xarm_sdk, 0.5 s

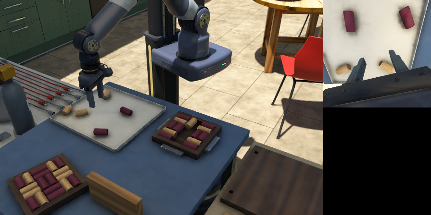R 103 -540 82, 0 0 -100, 53 -85 0, 58. Base. Camera 1018 -954 692, -65 51 -56, 63 77 -3
arm.set_servo_cartesian([102.8, -539.6, 81.6, 179.8, -0.1, 32.0])
arm.set_gripper_position(449)
base.move(0.0, 0.0, 0.0)

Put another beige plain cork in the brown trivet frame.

arm.set_servo_cartesian([7.1, -612.6, 67.7, 179.8, 0.2, 37.3])
